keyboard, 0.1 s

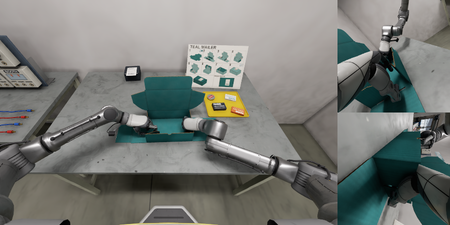R 119 644 486, 6 63 78, -100 5 3, 0, tips 17 36 121, 21 50 119, 7 49 68, -11 47 60. L -104 626 393, 34 94 1, -94 34 -4, 27, tips 15 -21 122, 16 -81 124, 7 -47 80, -11 -43 71. Base. Head 0 49. Camera 671, 0 76 66, 100 0 0

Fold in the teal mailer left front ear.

L> d3 s5
